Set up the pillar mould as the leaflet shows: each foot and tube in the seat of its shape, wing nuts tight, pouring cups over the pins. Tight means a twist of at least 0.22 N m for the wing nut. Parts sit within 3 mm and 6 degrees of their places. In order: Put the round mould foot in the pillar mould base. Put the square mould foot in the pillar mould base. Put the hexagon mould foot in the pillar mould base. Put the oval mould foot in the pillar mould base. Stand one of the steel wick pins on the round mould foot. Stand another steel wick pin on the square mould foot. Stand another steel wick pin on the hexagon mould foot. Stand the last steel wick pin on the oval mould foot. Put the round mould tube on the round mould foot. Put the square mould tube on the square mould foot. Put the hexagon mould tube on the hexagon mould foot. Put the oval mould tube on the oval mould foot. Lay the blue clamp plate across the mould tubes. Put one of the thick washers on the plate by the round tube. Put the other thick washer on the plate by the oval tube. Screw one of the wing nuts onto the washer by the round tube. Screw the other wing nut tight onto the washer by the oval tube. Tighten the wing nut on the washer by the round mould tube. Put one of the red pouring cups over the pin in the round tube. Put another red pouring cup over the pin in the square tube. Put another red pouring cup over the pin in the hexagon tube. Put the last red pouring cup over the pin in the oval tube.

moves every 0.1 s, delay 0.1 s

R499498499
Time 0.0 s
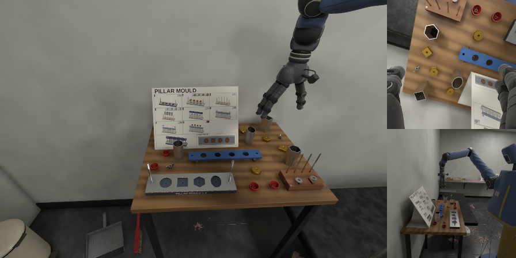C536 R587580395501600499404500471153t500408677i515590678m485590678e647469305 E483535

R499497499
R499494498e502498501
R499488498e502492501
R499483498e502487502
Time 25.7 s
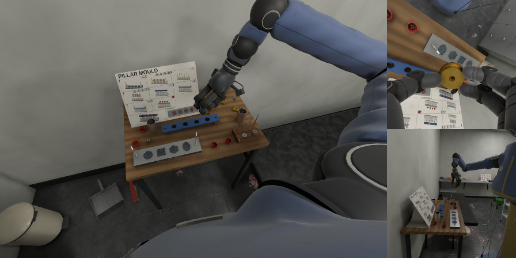C554 R511625365460590482436459436030t500473659i515525660m485524660e644573358 E478553

R478500494501495499500e481495517
R476500493501495498500e479494519
R474500492502495498500e475491521
R472500492502494498500e472490522
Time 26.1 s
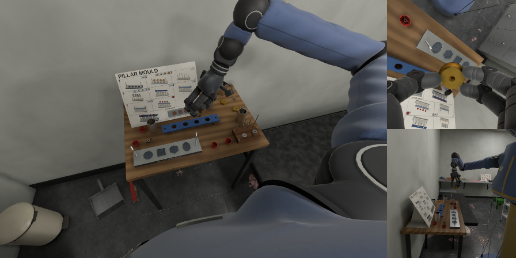C554 R502626363464591481439461431030t500473659i515525660m485524660e633570367 E478553

R470499491502494498500e468489523
R468499490502493497500e465489524
R468500488501493497500e463489523
R469500488501492498500e465488520
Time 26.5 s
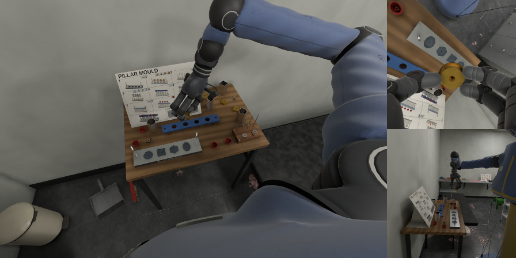C554 R489627359469593480445465424030t500473659i515525660m485524660e617565379 E478553

R470499488502492498500e466489518
R471498487503492498500e462488518
R471499486502492498500e463487516
R472499486502492498500e463489514
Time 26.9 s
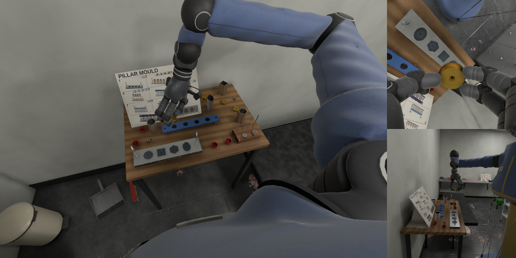C554 R476627355475595479454469417030t500473659i515525660m485524660e599559387 E478553

R472499486502492498500e464490512
R473500486503492498500e463490511
R474500486503492498500e462491510
R475500485502492498500e464492508
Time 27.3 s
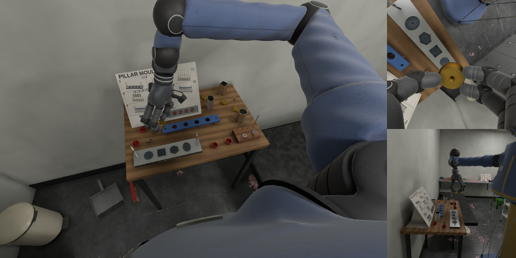C554 R465628349481596480464474411030t500473659i515525660m485524660e581555393 E478553

R476501485502492498500e464492507
R478502485503491498500e464492506
R478502485503491499500e467492505
R479503485503491499500e466491504
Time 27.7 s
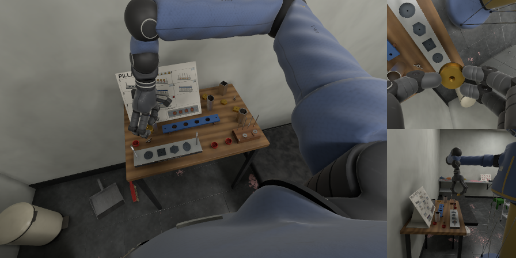C554 R455630344486597481475478406030t500473659i515525660m485524660e564551396 E478553

R480504486504490498500e467483503
R481505487504490498500e468474501
R482506487504490498500e470471500
R484506489504491499500e472470497
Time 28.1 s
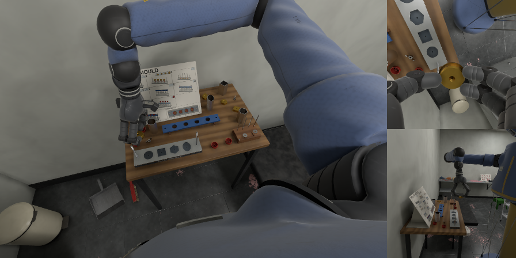C554 R448632339491598483487482402030t500473659i515525660m485524660e552543396 E478553

R488508491504491499500e476471496
R491508494503491499500e479474495
R493507497503492499500e483475495
R494508500503492499500e484476494
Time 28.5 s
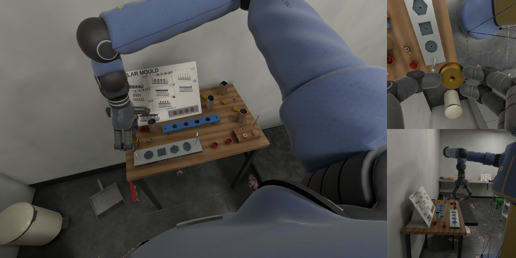C554 R442636336496599488502488401030t500473659i515525660m485524660e537528394 E478553

R496507502504493499500e486476494
R498506504504494500500e490478494
R500505505503494500500e494478494
R501505507502495500500e496481494
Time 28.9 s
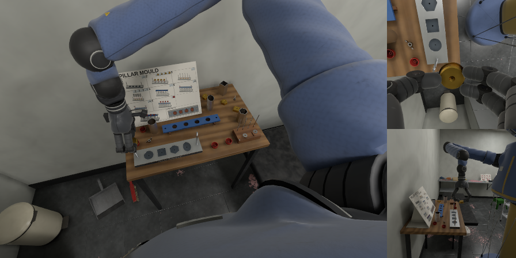C554 R441640338498600493511493401030t500473659i515525660m485524660e532520392 E478553

R501504508502496500500e498483495
R502503509503496499500e496484495
R503502509503497499500e498486496
R502501509502497500500e501487496
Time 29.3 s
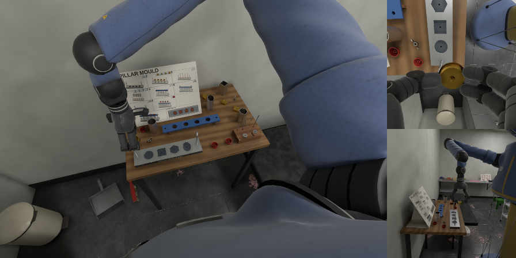C554 R442642342499600496518496402030t500473659i515525660m485524660e530511389 E478553

R502501508502497500500e502488497
R503500507e502490497
R502499506501499500500e503491498
R502499506501498500500e503493498
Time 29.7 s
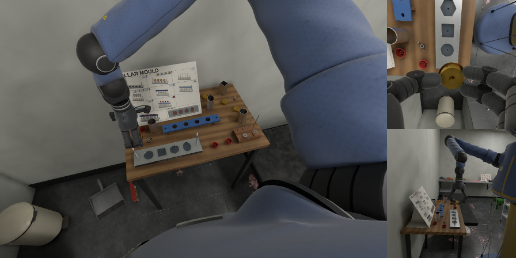C554 R443643346499600498522499402030t500473659i515525660m485524660e530505387 E478553

R501498505e502495498
R501498503501499500500e502497499
R501499502e501498499
hold
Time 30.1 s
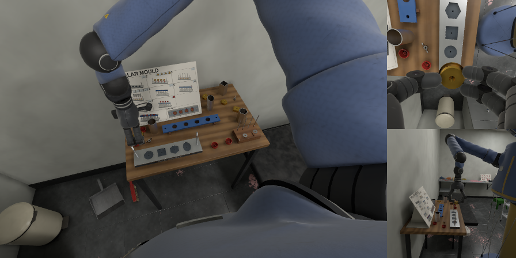C554 R444644349499600500524500403030t500473659i515525660m485524660e530502386 E478553

hold
hold
R500503498
R500509498
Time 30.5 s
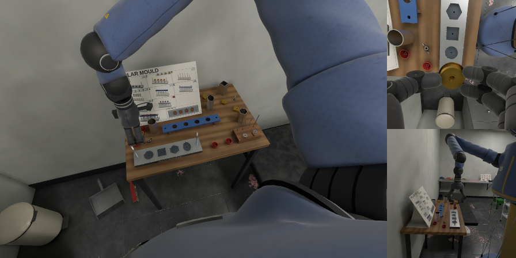C554 R444644349499600500524500403030t500473659i515525660m485524660e530502386 E478553

R499519499
R499529499
R499539499e490530507
R499547499e488534507
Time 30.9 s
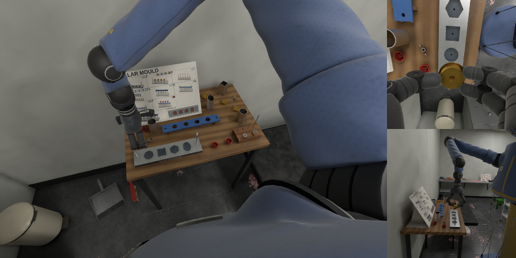C554 R444657349499600500524500403030t500473659i515525660m485524660e526512389 E478553

R499550499501500500500
R499549499
R500543498
R500533499e494527503
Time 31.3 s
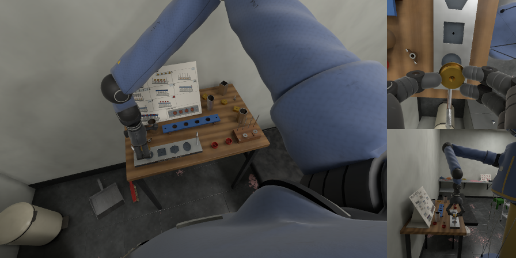C554 R444679349500600500524500403030t500473659i515525660m485524660e521529391 E478553

R500521499
R499511499
R500505498
hold
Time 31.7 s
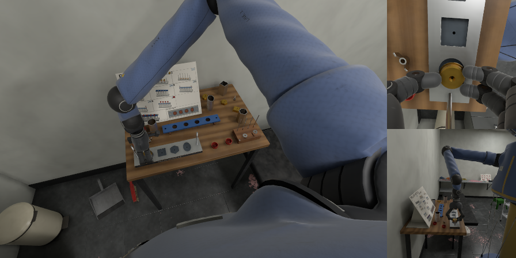C554 R444686349500600500524500403030t500473659i515525660m485524660e519534392 E478553

hold
hold
R500500500
R500502501500501500500
R500503500
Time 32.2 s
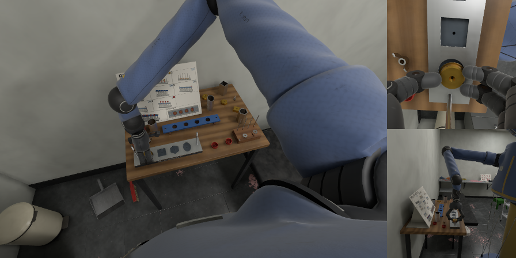C554 R445687349499600500524500403030t500473659i515525660m485524660e519535392 E478553

R500503499
R500502499
R500502499
R499503499
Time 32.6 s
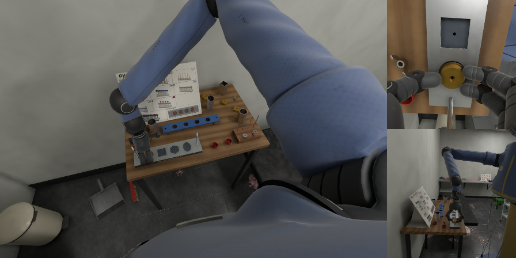C554 R445688350499600500523500403030t500473659i515525660m485524660e519536392 E478553

R499503499
R500502499
R500503499
hold
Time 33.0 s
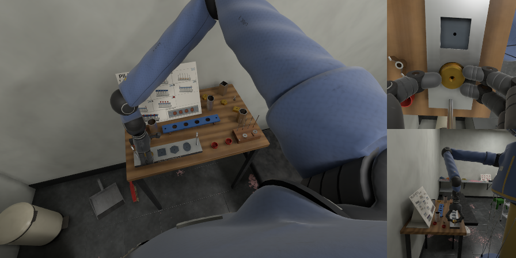C554 R445690350499600500523500403030t500473659i515526660m485524660e519538392 E478553

hold
Rt500509496i500491496m500493497
Rt500503499i500497499m500497499
R499498499t500499500i500501500m500501500
R499497499t500498500i500502500m500502500
R500494498t500496500i500504500m500504500
R500489498t500495500i500505500m500506500
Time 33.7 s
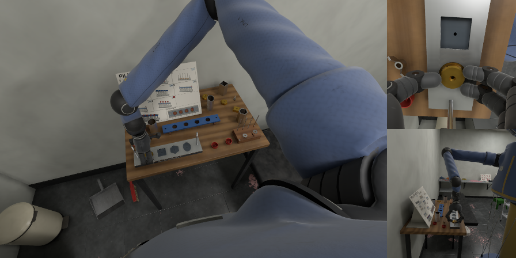C554 R445690350499600500523500403032t500472659i515527660m485526660e519537392 E478553

R502480501500498500500t500491501i500508501m500509501e508483500
R507473506500496500500t500493501
R519477517500492500500
R529485527500487499500e543493507
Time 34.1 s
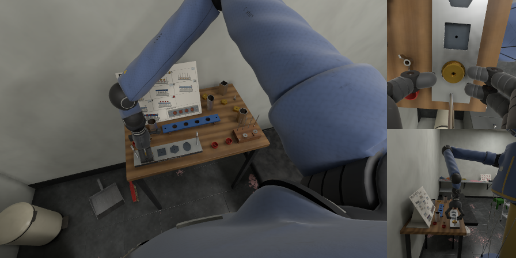C554 R447680352499600500528501404048t500464660i515534661m485534661e527528392 E478553

R536493533500483499500e555505509
R539498536500482500500e555506506
R539500536501482500500e560513505
R538499536501482499500e554510502
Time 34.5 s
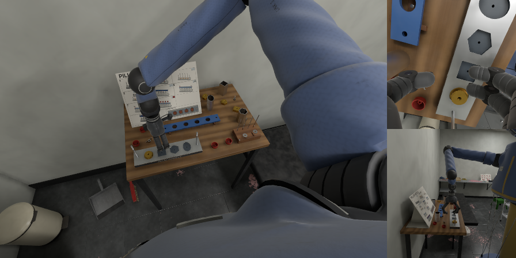C554 R463678367499600500551500414050t500463660i515535661m485535661e551530395 E478553

R539499535501482499500e553511499
R539498535501482499500e554511497
R541499534501483499500e552510495
R541499533501482500500e553514493
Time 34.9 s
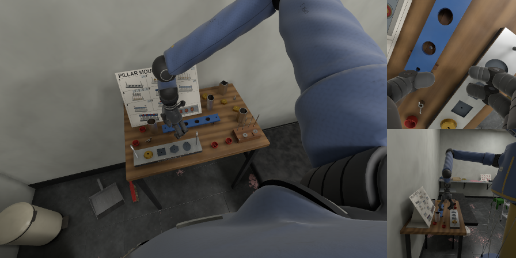C554 R481678382500600500572500431050t500463660i515535661m485535661e574533393 E478553

R542499532500482500500e552511491
R544500531500482499500
R544499529501482499500e544506488
R544498528501482499500e547512486
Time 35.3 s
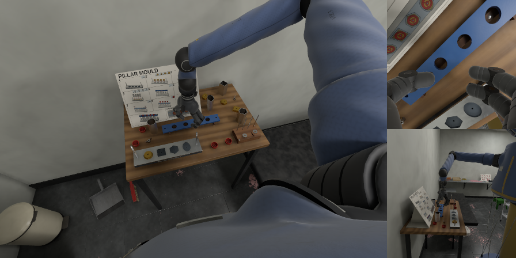C554 R499679396500600499588500453050t500463660i515535661m485535661e594537389 E478553

R546499527501482499500e541507486
R547499526501482499500e538502485
R546499525501482500500e540509483
R548500522500482500500e541513481
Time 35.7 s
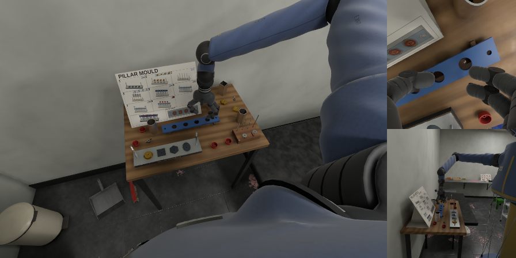C554 R520679408500600500598500479050t500463660i515535661m485535661e612540381 E478553

R549498522501482499500
R548499521501482499500
R548498521501482499500e530506482
R548499520500482499500e531512481
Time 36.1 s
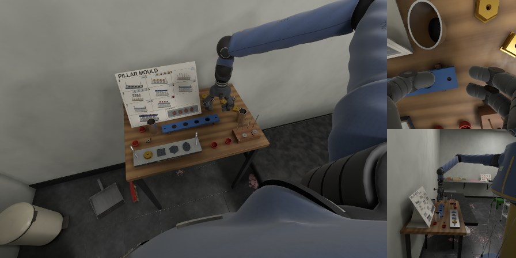C554 R541679418500600500600500506050t500463660i515535661m485535661e627542373 E478553

R548499520500482499500e526508483
R546499520501483499500e520501486
R536503516501487499500
R526508510500491500500
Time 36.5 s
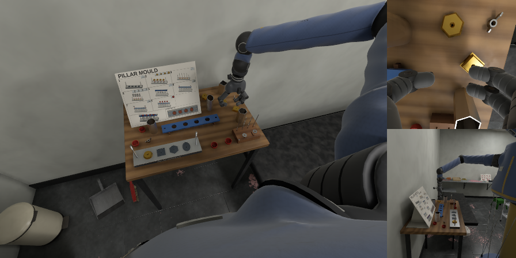C554 R559680426500600500596500529050t500463660i515535661m485535661e635543367 E478553

R513511504500495500500
R504509501501498499500
R499504499
hold
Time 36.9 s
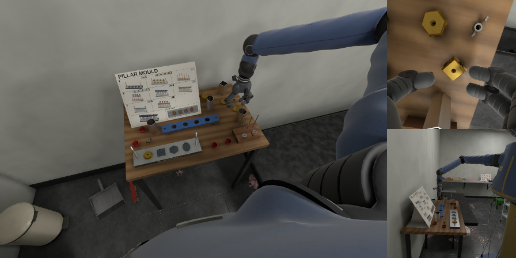C554 R566685429500600500593500538050t500463660i515535661m485535661e637545366 E478553

hold
hold
R501501498
R502504498500500501500
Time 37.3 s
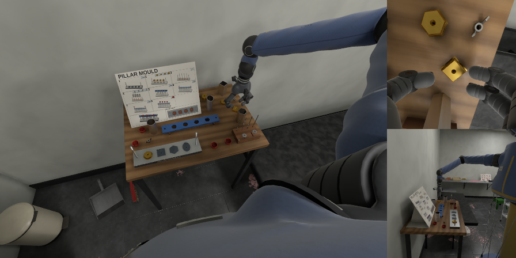C554 R566685429500600500593500538050t500463660i515535661m485535661e637545366 E478553

R501505498
R500506498
R499509498
R499511499
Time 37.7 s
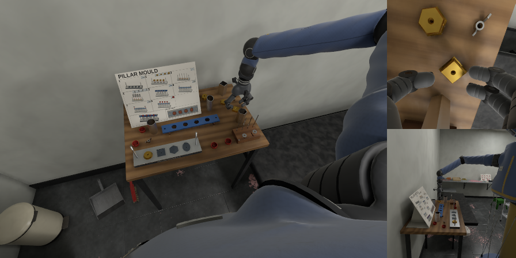C554 R567688429500600500593501537050t500463660i515535661m485535661e637547366 E478553

R500511499
R500509499
R500505499
R499501499
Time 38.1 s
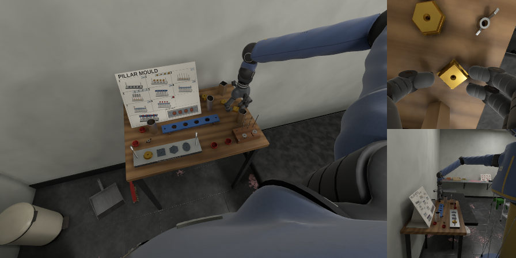C554 R567693428500600500593500538050t500463660i515535661m485535661e636549367 E478553

hold
hold
hold
Rt500506499i500495499m500495499
hold
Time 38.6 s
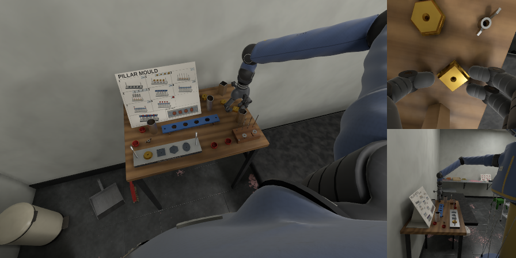C554 R567694429500600500593500538048t500464660i515535661m485534661e636549367 E478553

Rm500496499
Rt500505499i500494499m500494499
Rt500506500
Ri500495500m500495500
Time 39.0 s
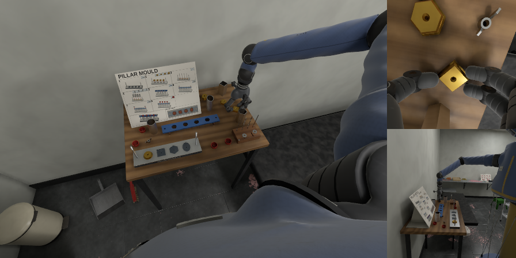C554 R567694429500600500593500538035t500471659i515528660m485528660e636549367 E478553

Rt500498500i500495500m500499500
Rt500500499i500498499m500497499
Rt500505496i500495497m500494497
Rt500509496i500495497m500494497
hold
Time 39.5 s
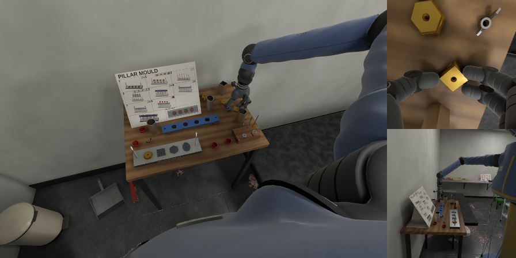C554 R567694429500600500593500538034t500471659i515526660m485527660e636549367 E478553

Rt500509496i500493497m500492497
hold
Rt500510496
hold
R500496499i500492497m500491497
R499492499
R496483497500501500500t500511495
R492474495500502500500e501489499
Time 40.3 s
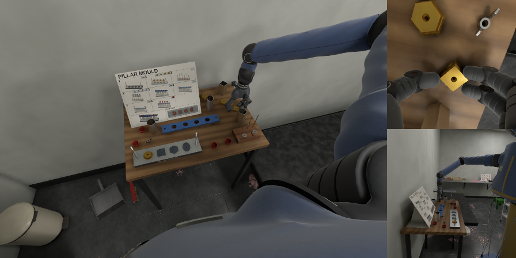C554 R567692428499600500593501537034t500471659i515526660m485527660e636548366 E478553

R481472490500504500500t500512495i500491497m500490496
R466478483500507499500t500513494i500490496m500489495
R454485478500510499500
R449491477500511500500
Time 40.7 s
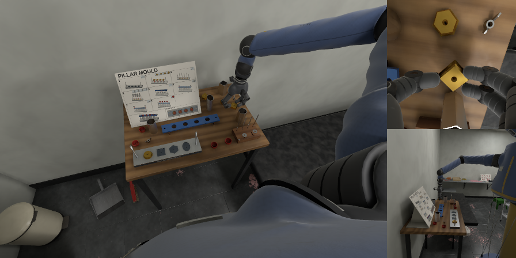C554 R559682425500600500595500531034t500471659i515526660m485527661e635544368 E478553

R449493476500511500500e473500518
R450493476499511500500e473498518
R450492474499510501500e472500517
R451493473499510501500e472502516
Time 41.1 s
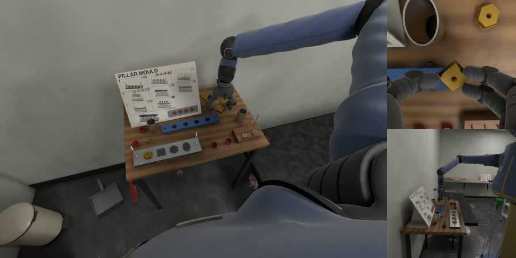C554 R534680414500600500599500513034t500471659i515526660m485527661e621544377 E478553

R451492472500511500500e468501517
R452492470500511500500e468502516
R452492469500511501500e466503515
R454493468500511501500
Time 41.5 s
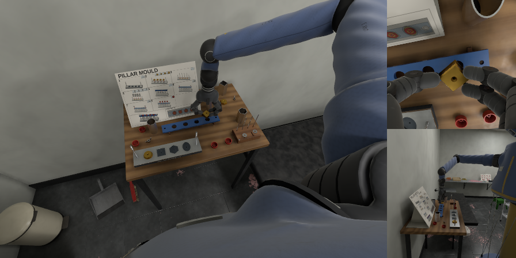C554 R514677402500600501600500497034t500471659i515526660m485527661e607544384 E478553

R455493466499511500500
R457493464499511500500
R457493463500511501500e462502511
R459492462500511501500
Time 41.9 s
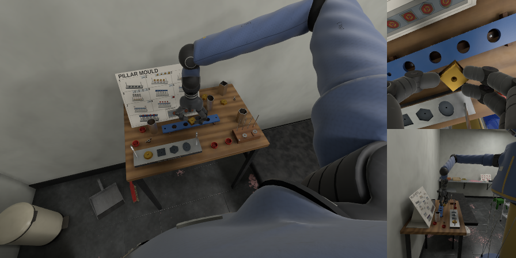C554 R494674388500600500598500480034t500471659i515526660m485527661e590545390 E478553

R460492460500511500500
R461491459499511500500
R461494458499511500500
R461494459500511500500e452500507
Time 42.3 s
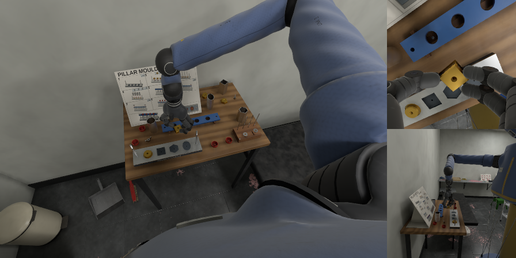C554 R477670371500600500593500464034t500471659i515526660m485527661e571544395 E478553

R463502461500510500500e448491505
R466515465500509501500e449499502
R476526473499507500500e466516501
R487529485499504500500
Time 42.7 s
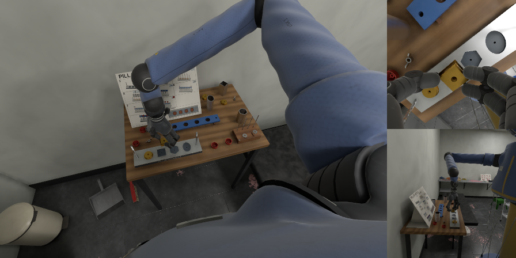C554 R463675358500600501587501452034t500471659i515526660m485527661e553545396 E478553

R496525495500502501500
R500517498
R500508499
R499503498
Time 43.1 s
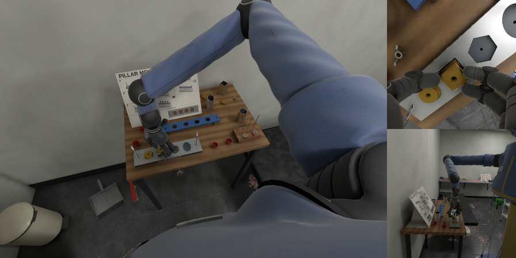C554 R460686354500600500585501448034t500471659i515526660m485527661e547554396 E478553

hold
hold
hold
hold
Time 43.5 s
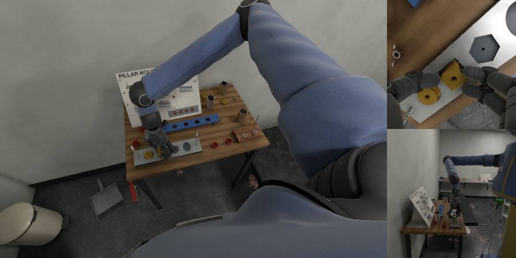C554 R460687354499600500585501448034t500471659i515526660m485527661e547555396 E478553

hold
R500500499
R500501498
R500502498
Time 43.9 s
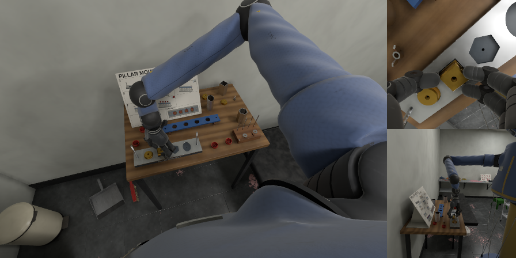C554 R460687354499600500585501448034t500471659i515526660m485527661e547555396 E478553

R499502499
R499503499
R499502499
R500502499
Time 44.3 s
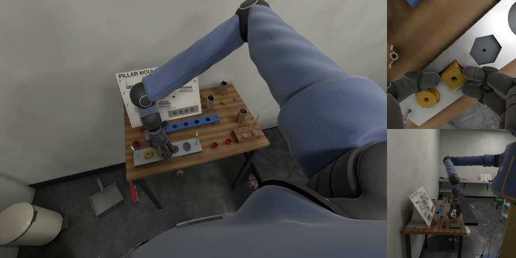C554 R460689354500600500585501448034t500471659i515526660m485527661e547556396 E478553

R500501499
R500500498
hold
hold
